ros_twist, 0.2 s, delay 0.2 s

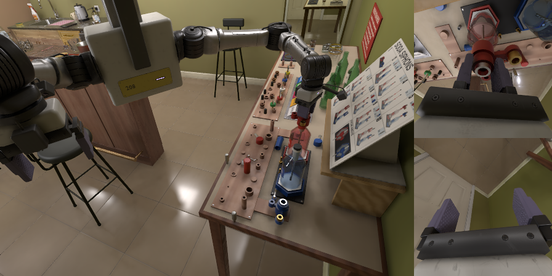R 567 -253 485, 0 0 -100, 0 100 0, 94. L 463 490 246, 0 0 -100, 31 -95 0, 33. Base. Camera 957 -108 751, -71 27 -65, 43 89 -10

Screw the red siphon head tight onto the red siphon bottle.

right_twist: {linear: {x: 0.000, y: 0.000, z: 0.000}, angular: {x: 0.00, y: 0.00, z: 0.00}}
right_gripper: {position: 0.094}
left_twist: {linear: {x: 0.000, y: 0.000, z: 0.000}, angular: {x: 0.00, y: 0.00, z: 0.00}}
left_gripper: {position: 0.047}
cmd_vel: {linear: {x: 0.000, y: 0.000}, angular: {z: 0.00}}
